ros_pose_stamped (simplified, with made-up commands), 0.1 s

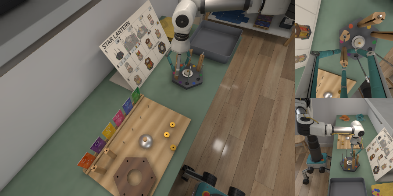R 501 -453 80, 0 3 -100, -99 13 0, 26, tips 0 -19 199, 17 10 199, -17 10 199. Base. Camera 312 67 706, 33 -41 -85, -86 -51 -8
pose: {position: {x: 0.5011, y: -0.4530, z: 0.0801}, orientation: {x: -0.661, y: 0.751, z: 0.009, w: 0.009}}
gripper: {position: 0.0262}
thumb: {thumb_x: 0.0000, thumb_y: -0.0188, thumb_z: 0.1991}
index: {index_x: 0.0170, index_y: 0.0101, index_z: 0.1992}
middle: {middle_x: -0.0172, middle_y: 0.0102, middle_z: 0.1992}
base: {forward: 0.0000, left: 0.0000, turn_left: 0.000}

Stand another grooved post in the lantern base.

pose: {position: {x: 0.5012, y: -0.4528, z: 0.0803}, orientation: {x: -0.661, y: 0.751, z: 0.009, w: 0.009}}
gripper: {position: 0.0304}
thumb: {thumb_x: 0.0000, thumb_y: -0.0215, thumb_z: 0.1991}
index: {index_x: 0.0184, index_y: 0.0107, index_z: 0.1992}
middle: {middle_x: -0.0189, middle_y: 0.0107, middle_z: 0.1992}
